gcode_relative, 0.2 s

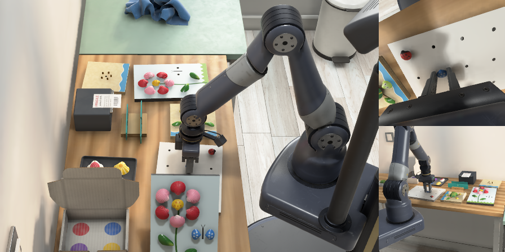R 378 190 830, 1 -1 -100, -48 88 -1, 26. Camera -189 1253 2230, 33 -61 -72, -86 -51 4

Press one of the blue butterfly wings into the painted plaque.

G91 G1 X1.2 Y-1.2 Z16.4 A0.0 B0.0 C0.0 S16.1
